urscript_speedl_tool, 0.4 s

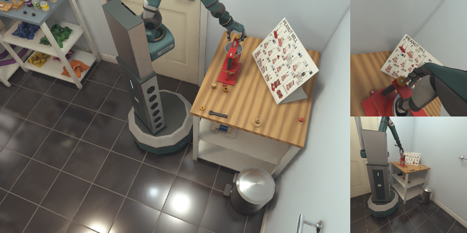R 281 1117 1166, 0 100 0, 100 0 -7, 46, tips 15 16 125, 24 80 125, 6 73 124. Base. Camera 2125, -5 86 51, 100 6 0

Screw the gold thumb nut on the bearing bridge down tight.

speedl(in_tool([0.003, 0.026, 0.001, 0.00, 0.00, -0.01]), a=5)
rq_move(133)
set_thumb([0.000, 0.000, 0.000])
set_index([0.000, 0.005, 0.002])
set_middle([0.000, 0.003, 0.001])
set_base([0.000, 0.000, 0.000])
